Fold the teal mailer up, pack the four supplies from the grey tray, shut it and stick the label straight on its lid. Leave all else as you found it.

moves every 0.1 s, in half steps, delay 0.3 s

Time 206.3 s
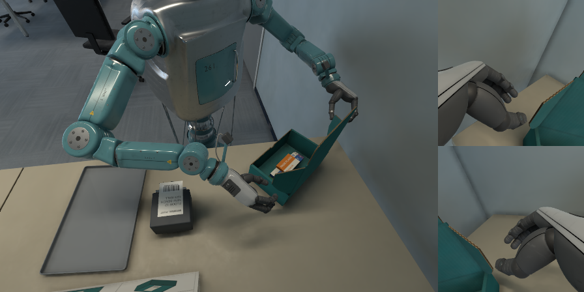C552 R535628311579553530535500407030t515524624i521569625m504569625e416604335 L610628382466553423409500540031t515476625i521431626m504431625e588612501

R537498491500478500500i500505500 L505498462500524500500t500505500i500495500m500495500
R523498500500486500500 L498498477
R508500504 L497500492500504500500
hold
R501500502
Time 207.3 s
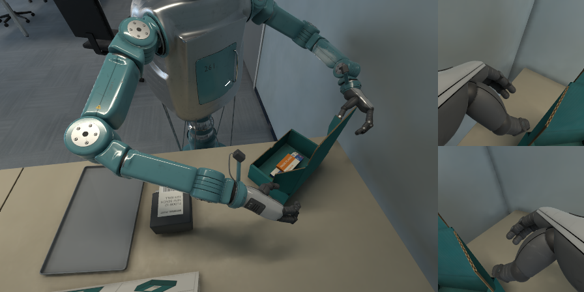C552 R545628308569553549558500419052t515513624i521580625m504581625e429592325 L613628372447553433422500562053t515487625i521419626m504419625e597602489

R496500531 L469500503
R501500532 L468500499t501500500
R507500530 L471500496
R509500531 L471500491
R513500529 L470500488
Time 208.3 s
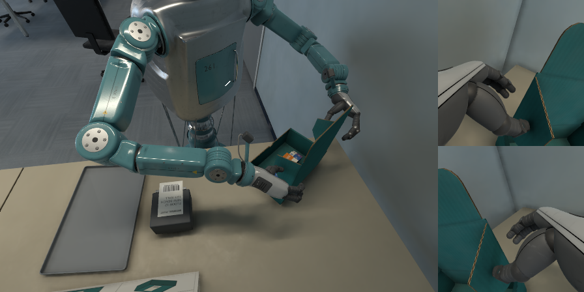C552 R551628322569553549557500418054t514513624i521582625m504582625e431597327 L598628366447553434422500563054t514488624i521418626m504418625e595606486

R520502514t503527494i499483497m500491498 L485500482t503472494i499518497m501510498
R519502510t503527493i499482496m500489498 L489500483t503472492i499519495m500512497
R516502509t503525492i499482496m500489498 L490502484t502477493i499517496m500511498
R514500508t501511497i500489498m500495500 L491500488t501492498i500510498
R511498507t501507499i500489498m500494500 L492500490t500501502i500505500m500503501
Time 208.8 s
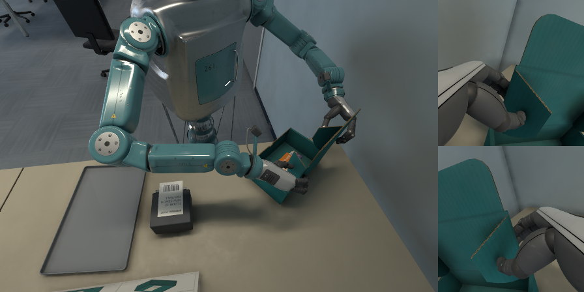C552 R557628327569553549558500418026t516530622i521570624m504574624e436601328 L593628361447553434422500563026t515469622i521431624m505427624e594609481

R511498507t500498503i501496500m500497501 L494500489t500501502i500505500m500502501
R511498507t500497503 L494500489t500502502i500503500m500501501
R511500507t501501501i500495499m500497500 L494500489t501495499i500505499m500503500
R510500505t501504499i500496499 L495500491t501493498i500505499
R508500504t502507497i500496499e508496497 L497500491t502490496i500507498m500504499
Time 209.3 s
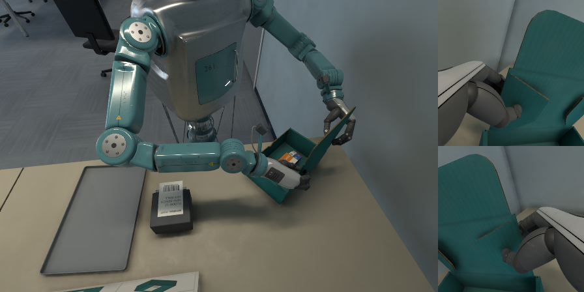C552 R560628328569553549557500418006t515541620i521560623m504564623e439603329 L592628358447553434422500563010t515462621i520439623m504436624e593610478

R508500504t502514494i500491497m500497499 L499500492t503482492i500513495m500506498
R508500504t503518492i499487495m501495498 L497500492t504480490i500515493m500507497
R508500504t504521489i499484493m501493497 L495500491t504479490i499517493m500507497
R508500505i499483492 Lt504477489i499520492m500510497
Rt505524488i499479491m500490496
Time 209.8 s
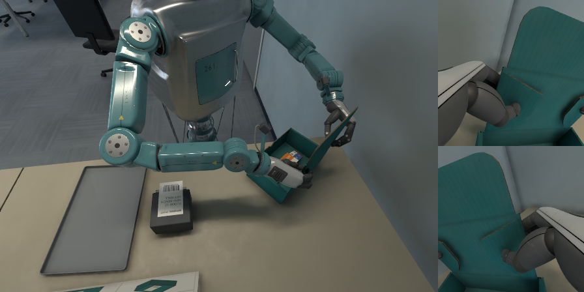C552 R562628329569553548557500418003t515542620i521559623m504561623e441603329 L591628356447553434422500563003t515458620i521441623m504439623e593611476

R506500506m500490497 L492500495t505476488i499522491m501511496
hold
Ri496481492 Lt505477489i496519492
Lt505479490i497517492m500509496
Rt505524488i496482492 L491500493t505481492i498516493
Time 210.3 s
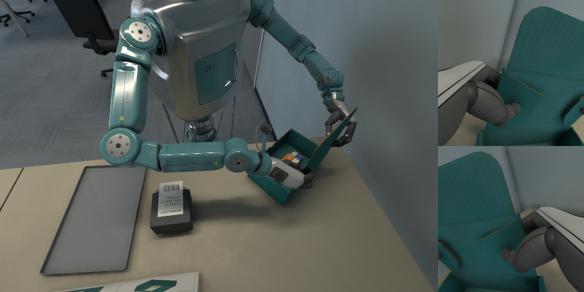C552 R562628328570553548557500418002t515542621i524557623m504560623e442603329 L592628356447553434422500562002t515458621i523443624m504440624e593611475

Rt506522489i498483492 Lt506482493m500508497
Rt506521490m500492496 Lt505483493i500515494
Rt505520491i497484493 Lt506484493i501514494
Rt504514495i497489496m500495498 Lt504489496i501510497m500505498
R507500508t501504499i499497499m500498500 L494502494t501497499i499503499m500502499
R506500504t500499500i501501500m500501500 L498500494t499501500i499499500m500499500
R501500504i502501500m500501500 L500502500t500502500i499499500m500499500
R496502501i501499500 L502502506t501500500
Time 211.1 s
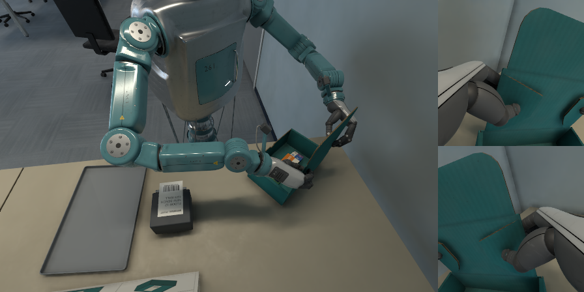C552 R562628328570553548557500418003t514541621i522558624m504560624e442603329 L592628356447553434422500562003t514459621i521442624m504440624e593611475

R488502496i501500500 L505502513t501500500i499500500m500499500
R482500492t501497500i500503500m500503500 L511502517t500503500i499497500m500496500
R480500486t501487501i500510500m500509500 L516500520t500513501i499490500m500490500
R477500485t501489502i499506500m500506500 L516498522t501510502i501493500m501494500
R474500482t501483502i498511500m500511500 L519500523t502515502i501488500m501492501
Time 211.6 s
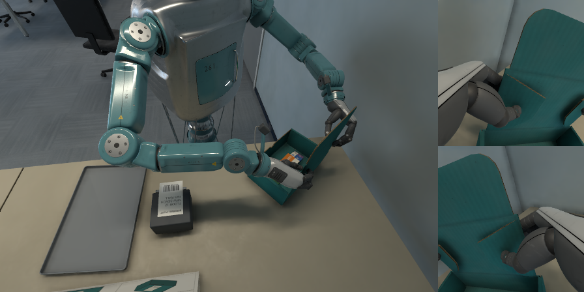C552 R561628328569553549557500418008t514539622i524561625m504563624e441603329 L592628357447553434422500563009t514462622i519439625m504437625e593610476

R472500481t501487502i498505501m500505501 L522500526t502512501i502494500m500497500
R468500476t501484501i498508501m500507501 L526500531t502517500i501492500m500493500
R465500474t500495501i499503501m500502501 L527500533t501505500i501499500m500498500
R468500476t499496500i499506500m500505500 L525500529t500504500i500494500m500493500
R468502482498500501500t499501500i500503500m500502500 L523496528499500498500t499496500i500500501m500499500e510478526
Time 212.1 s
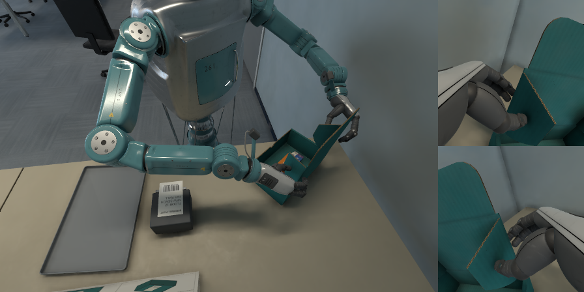C552 R554628323569553549557500418040t516519624i522573625m504575625e435600328 L597628364447553434422500563038t515480624i520426625m504427625e595608482

R462512490490504502500t500497500i500506500m500506500 L523484534498496490500
R458522507480506503500t500497500 L521464535498492482500m500502500
R466534529468510505500 L509442524495490470500
R480544545462514507500e479582552 L497424510494486460500
R495546544468512505500e496582553 L492412501492482454500
